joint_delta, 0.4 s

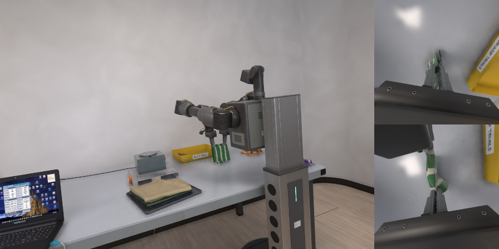R joints 104 6 -105 95 -68 12 93, 503 -10 156, 0 12 -99, 100 -4 0, 4. L joints 104 18 -105 103 -70 11 83, 507 96 157, -1 -12 -99, 100 -4 0, 10. Torso joints 702. Base. Camera -990 899 545, 92 -37 -12, -38 -92 -11

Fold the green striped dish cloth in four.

R500500500499499502499496 L500500500499499500499496 B500500500
